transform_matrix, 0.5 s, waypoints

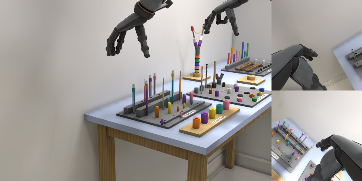R 435 -379 300, 1 -1 -100, 100 -1 1, 96, tips 17 -13 122, 29 106 124, 6 107 125, -13 40 67. L 606 30 272, 0 0 -100, -100 0 0, 96, tips 17 13 122, 29 -106 124, 6 -107 125, -18 -107 121. Camera -12 1062 491, 48 -83 -28, -87 -50 -1
right matrix: 0.008 1.000 0.013 0.435 1.000 -0.008 -0.009 -0.379 -0.008 0.013 -1.000 0.300; gripper: 0.096; thumb: 0.017 -0.013 0.122; index: 0.029 0.106 0.124; middle: 0.006 0.107 0.125; ring: -0.013 0.040 0.067
left matrix: 0.000 -1.000 0.000 0.606 -1.000 0.000 0.000 0.030 0.000 0.000 -1.000 0.272; gripper: 0.096; thumb: 0.017 0.013 0.122; index: 0.029 -0.106 0.124; middle: 0.006 -0.107 0.125; ring: -0.018 -0.107 0.121

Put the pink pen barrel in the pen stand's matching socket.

right matrix: 0.169 0.970 0.174 0.539 0.980 -0.147 -0.133 -0.464 -0.103 0.193 -0.976 0.308; ring: -0.013 0.041 0.067
